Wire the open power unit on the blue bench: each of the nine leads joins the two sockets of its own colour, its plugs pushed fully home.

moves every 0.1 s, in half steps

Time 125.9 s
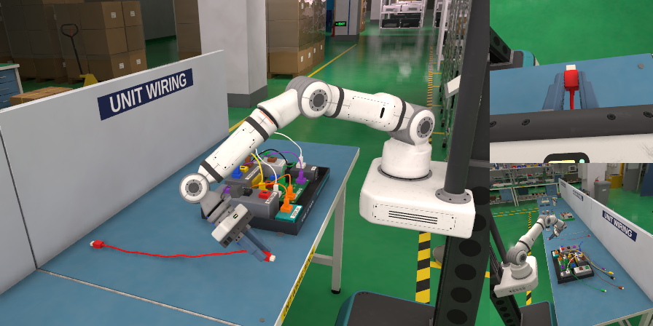C521 R505637461567566466455500410018e538553518

R489372515529552544500
R489378531535554544500
R490386549541556542500
R492408581546558538500
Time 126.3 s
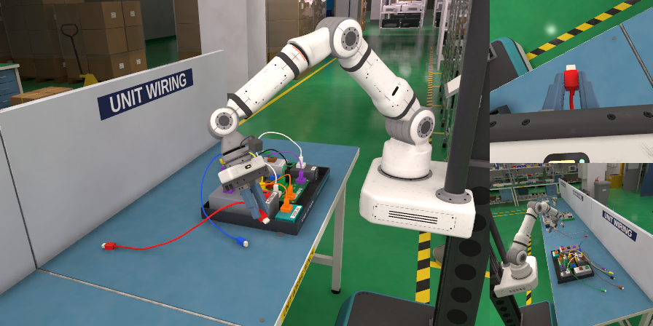C521 R503612467531589465425500433018e558520527

R494432606549560534500
R497460624552560526500
R499478634556558520500
R504492641558558515500
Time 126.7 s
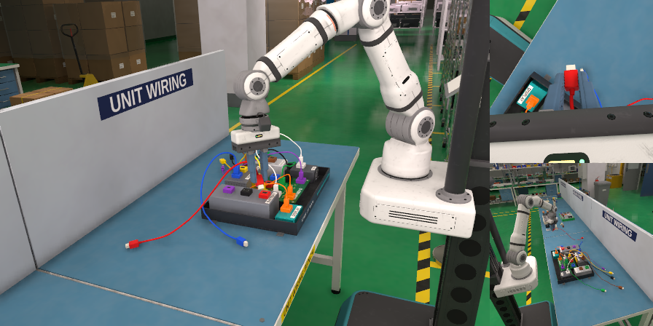C521 R503602490503600492405500470018e575505535

R506498647560560510500
R510498651560560504500
R513498653559558497500
R515498652557554492500
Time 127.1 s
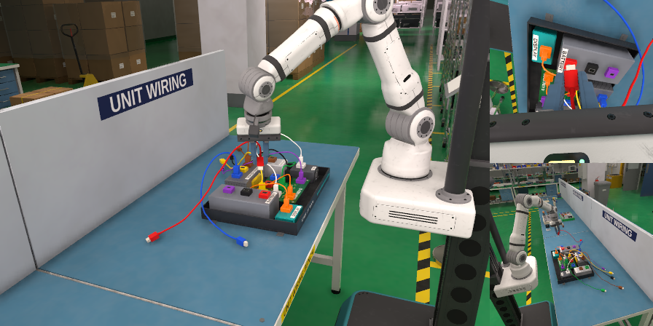C521 R504602516502597526400500506018e577504539

R518498648552550490500
R516500645539538489500
R515506643526524489500
R513522637512512493500
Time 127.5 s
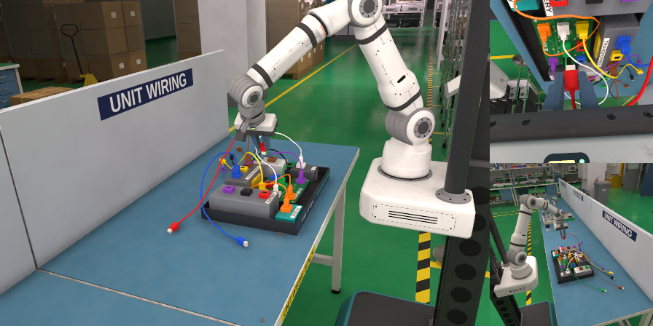C521 R508602549520584551407500537018e571505544

R511542627
R509576600
R506606573502500499500
R508622551
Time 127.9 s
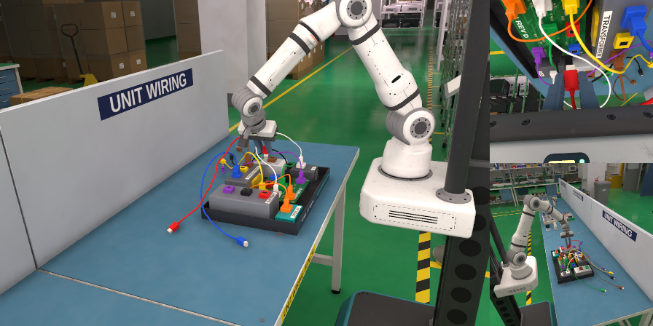C521 R509616570522582552408500539018e566508551

R510618541
R513598536
R511574528
R506540515
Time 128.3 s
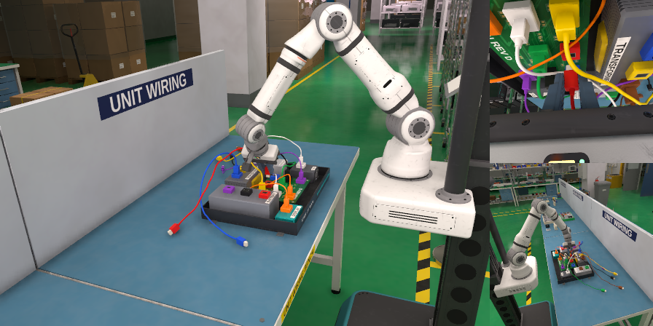C521 R511636577523582553408500539018e555515553

R504514505
hold
hold
hold
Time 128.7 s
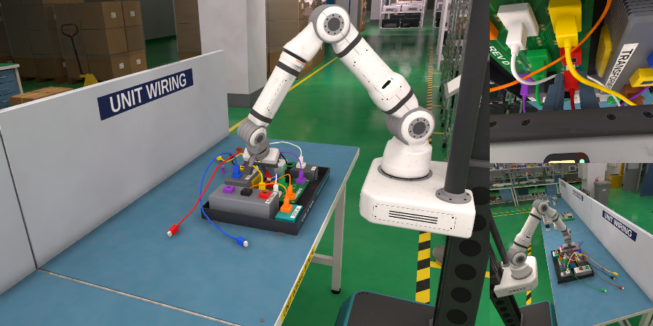C521 R512638578522582553408500539018e555516553

hold
hold
hold
hold
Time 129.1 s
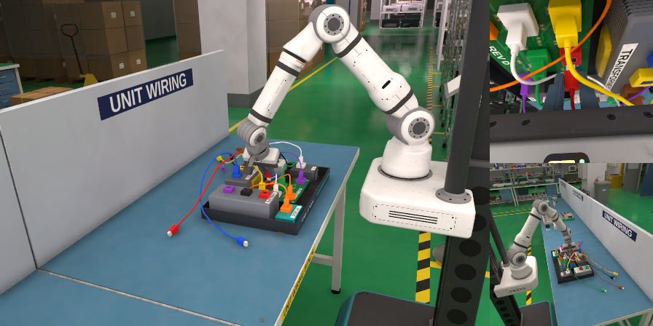C521 R512638578522582553408500539018e555516553

R498504501
R496510502
R498516501
R500518500
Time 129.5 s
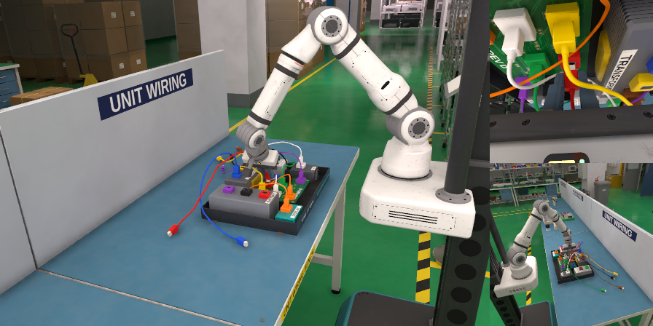C521 R511639578522582553408500539018e553517553

R500518500
R500516500
R500514500
hold
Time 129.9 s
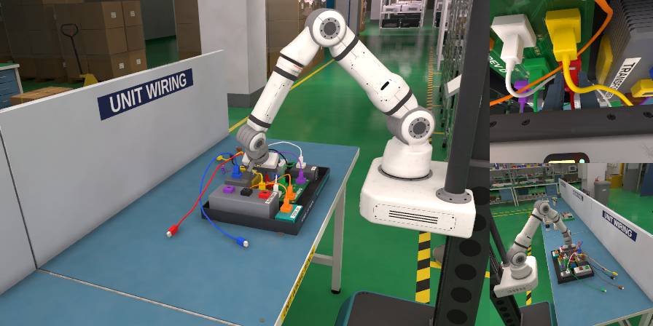C521 R511641578523581553408500539018e552518553

hold
R501518502
R501526502
hold
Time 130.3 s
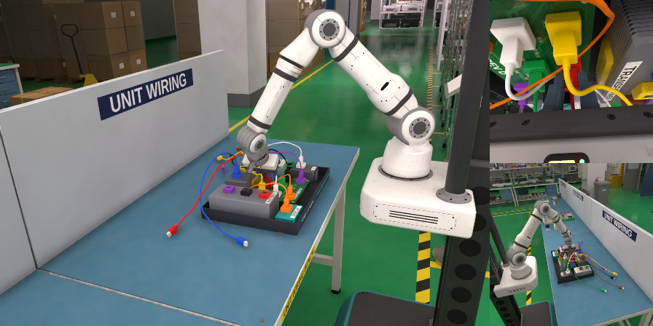C521 R511642578522581554408499539018e551519552

hold
R500510500
R500504500
R500502500
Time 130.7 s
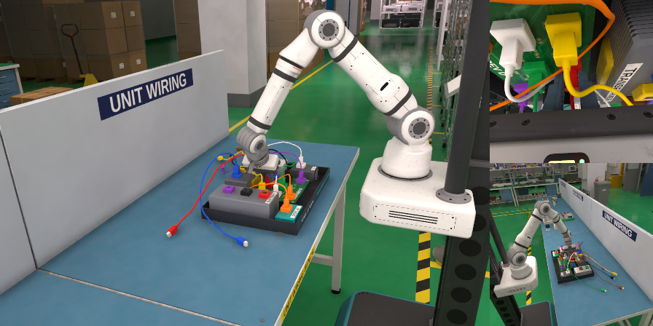C521 R511643578523581554408500539018e551519552

hold
hold
hold
hold
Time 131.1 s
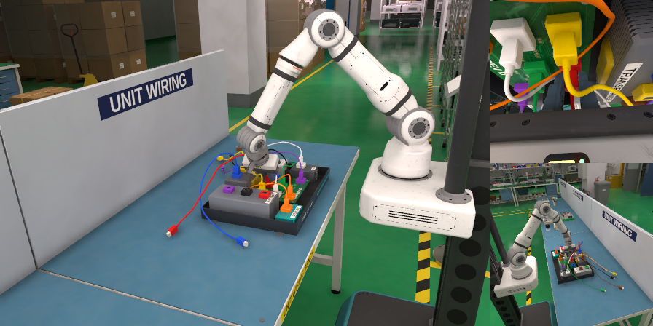C521 R511643578523582553408500539018e551519553

hold
hold
R500502500500500500512
hold
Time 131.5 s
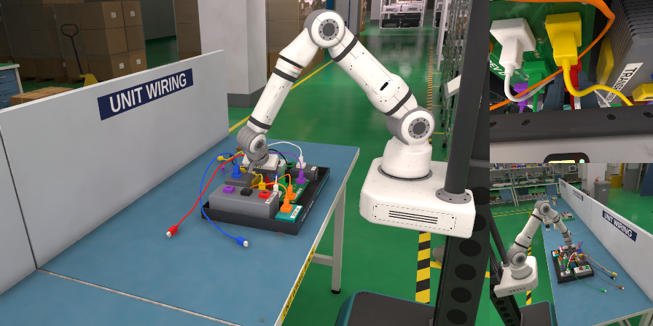C521 R511643578523582553408500539018e551519553

hold
hold
hold
hold
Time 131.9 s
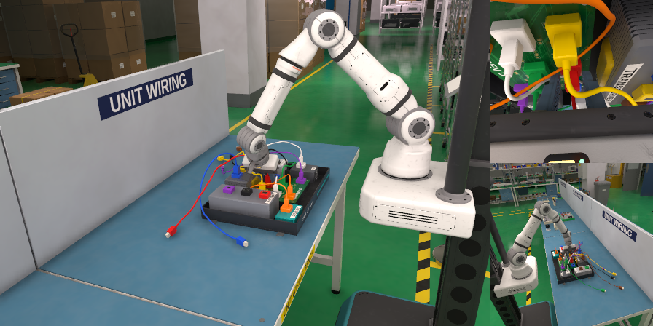C521 R511643578522582553408500539030e551519553

R498494496
R493470483
R485440469
R481408460502502499500
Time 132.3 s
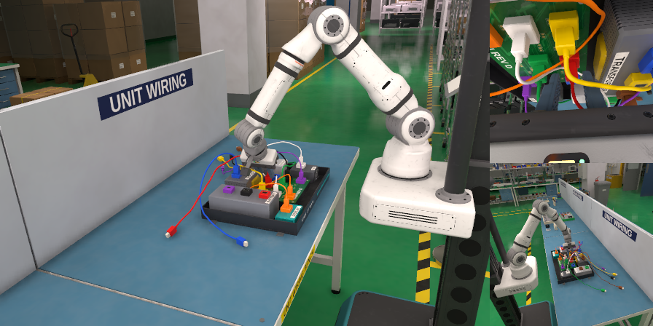C521 R509635574522582553408500539030e554517551

R482388462502506499508
R484374472500508500500
R483372479498508501500
R469378476496508502500
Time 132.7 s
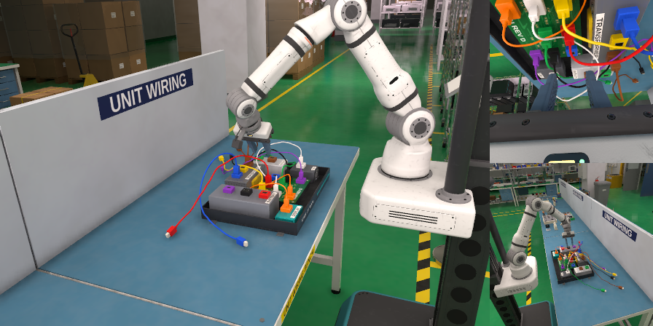C521 R506610568525582552410500544038e565509551

R447392466491508504500
R420422448477508512500
R400454435461510520500
R385484426450510527500
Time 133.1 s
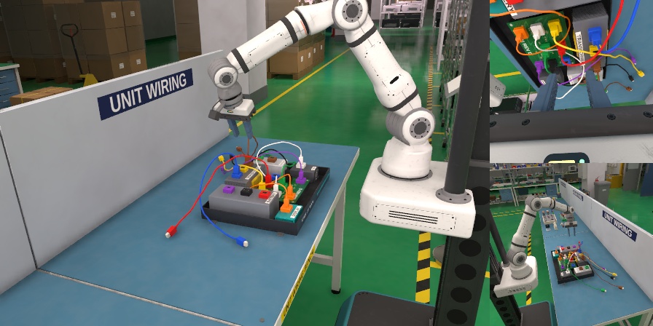C521 R490596557519592533413500549038e565508551

R377508421446508531500
R378530418441508535500
R384548422437508537500
R393570429436506539500
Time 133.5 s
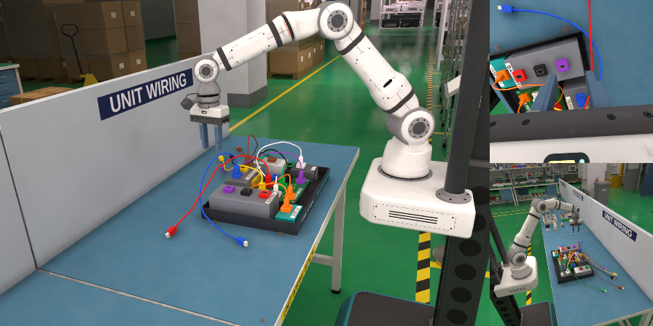C521 R466602541497600493415501553038e557514553

R404588435439504540500
R421598444442504539500
R434598454445502535500
R444596463451502533500
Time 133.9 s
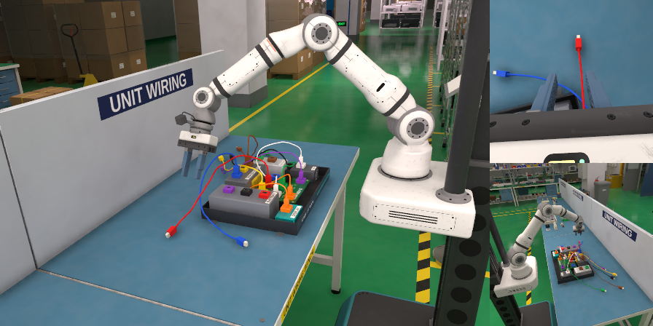C521 R451620530473586457416501554038e548522557

R450594467456502529500
R456594466461502527500
R460592467466502523500
R471582471478502515500
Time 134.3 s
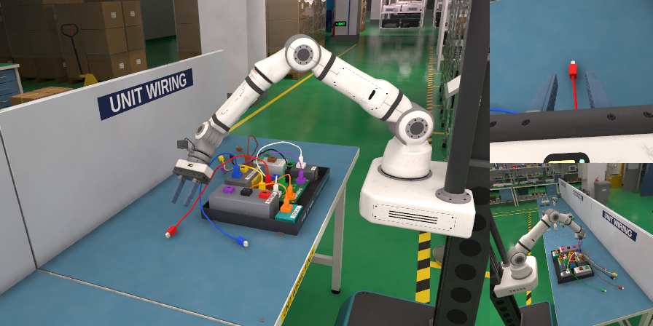C521 R442637523460567437416500554038e537536560

R481566475
R492538486
hold
hold
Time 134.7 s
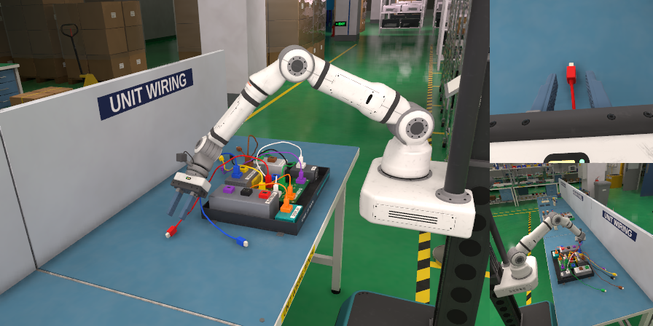C521 R440644520459565436416500554038e533543559

hold
R499504498502502499491
R495516487510504494500
R488530477518506486500
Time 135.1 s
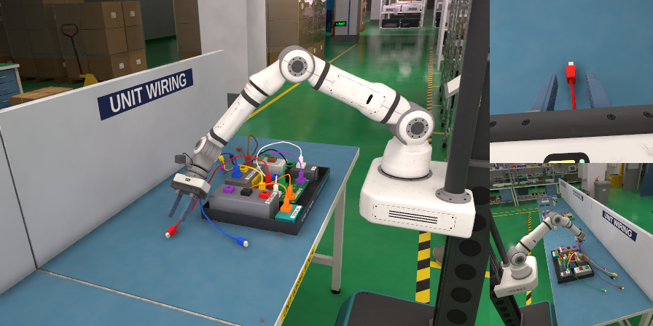C521 R439646519459569440417500556034e532543558

R485540474519506488500
R487544479514504492500
R493536488
R497526493
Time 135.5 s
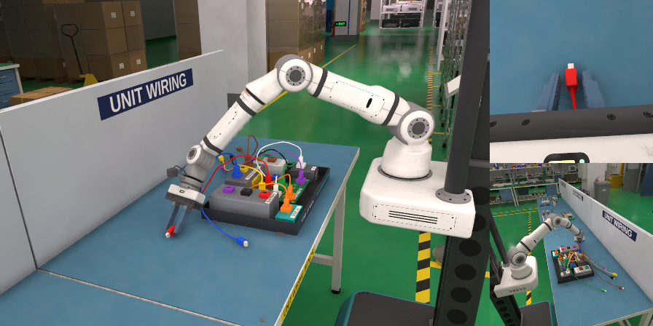C521 R437654515462575446418500558029e530549553

R499514498500502500500
hold
hold
R500504500500500500471
hold
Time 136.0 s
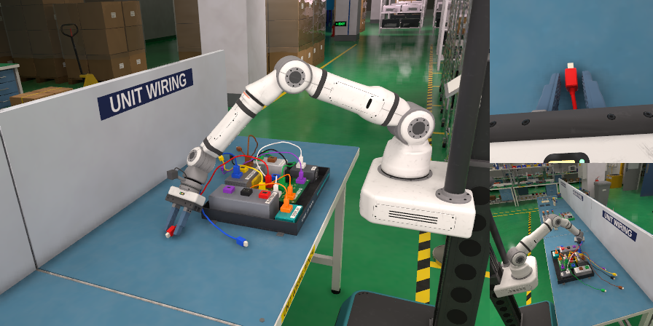C521 R437654515461575447419500558029e530550553

hold
hold
hold
hold
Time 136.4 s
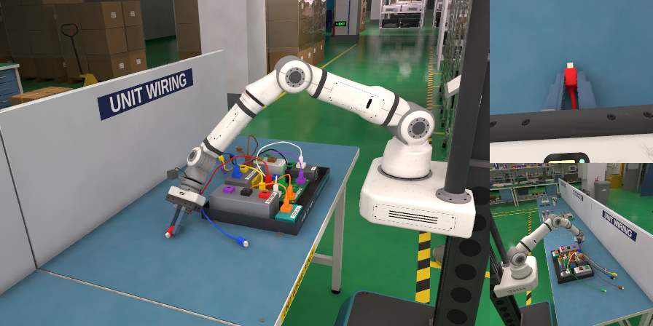C521 R437654515461575446419500558014e529550553

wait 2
R503472501
R509438501504494498500
R532412504514476492500
R560416510526458485500
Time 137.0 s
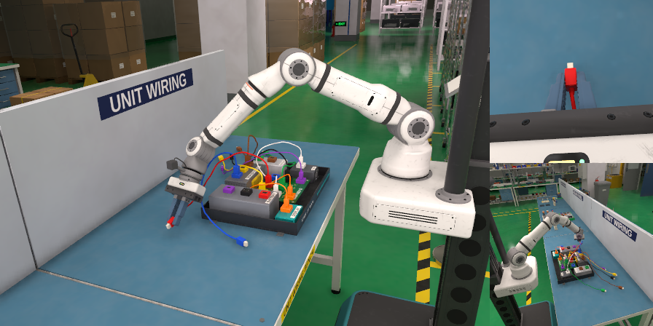C521 R440645515466578447415499553014e533543553

R583432518538444482500
R596446523545438484500
R602458527549434487500
R600466528551432492500
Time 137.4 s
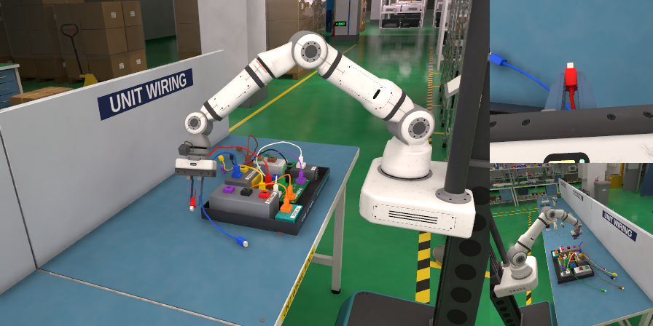C521 R457633519493593464401498515014e541531550

R596470528551432498500
R593472527549434504500
R589470528549434510500
R587470527547434515500
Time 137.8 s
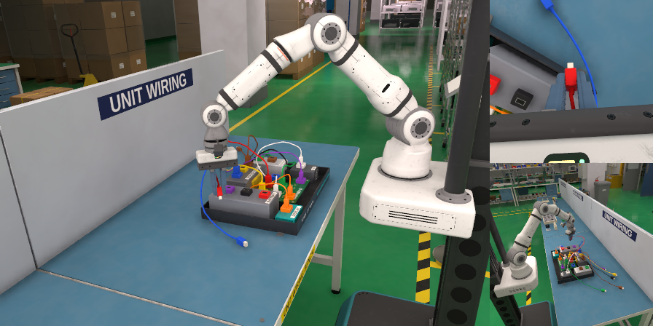C521 R473628524500600492403498475014e552519545

R584468526545434520500
R583468524543434526500
R583468524538434530500
R583468522533436532500
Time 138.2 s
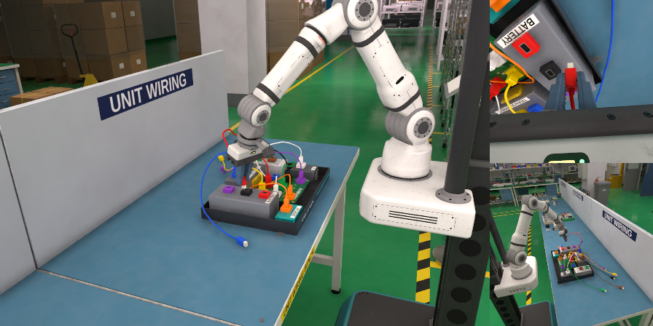C521 R492621530477595521428498430014e572505542

R577476520525444531500
R568488520520454528500
R551508518515466522500
R530524516509474516500
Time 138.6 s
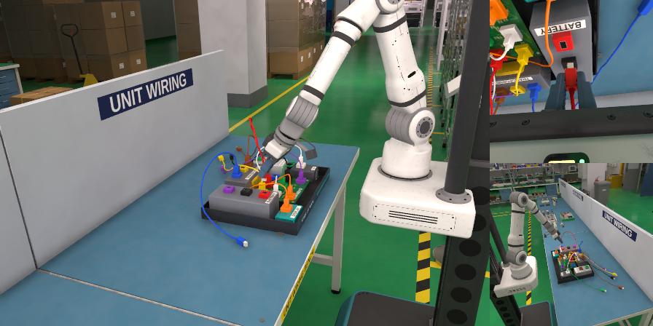C521 R506619534451584524455499411014e588498545

R505540511504486509500
R489548509502494504500
R487534505
R493514503
